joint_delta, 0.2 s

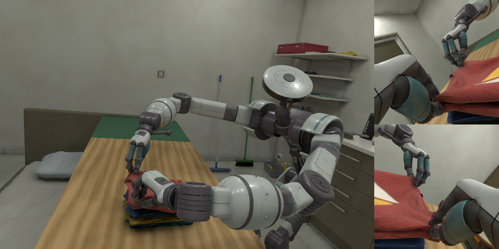R joints 133 41 -100 87 95 -23 -1, 939 -59 131, 30 29 -91, 63 65 42, 0, tips 22 50 154, 31 66 156, 6 59 153. L joints 112 28 -55 43 129 -73 -76, 996 156 122, 13 -57 -81, -18 79 -58, 0, tips 20 -49 153, 27 -70 154, 5 -66 155. Torso joints 275. Base. Camera 1315 823 551, -55 -81 -22, -84 54 11

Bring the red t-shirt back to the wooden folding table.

R507505497510484512525500t504537482i497474488m501491495 L516507477507506502513500t505465483i502522490m501512493 T501 B500500500
